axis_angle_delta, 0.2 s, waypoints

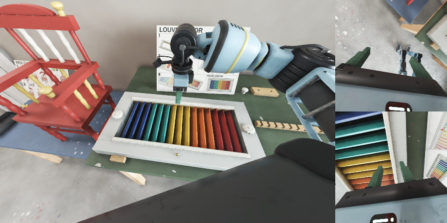R 527 -161 937, 1 0 -100, 94 -34 0, 46. L 341 351 1029, 0 0 -100, 0 -100 0, 110. Base. Camera 202 -21 1261, 61 -18 -77, -28 -96 0

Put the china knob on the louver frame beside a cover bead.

right position: -0.3 -6.4 -0.1; rotation: -0.43 0.12 0.89 1.1
left position: 0.0 0.0 0.0; rotation: 0.96 0.26 0.06 0.1
base: 0.0 0.0 0.0
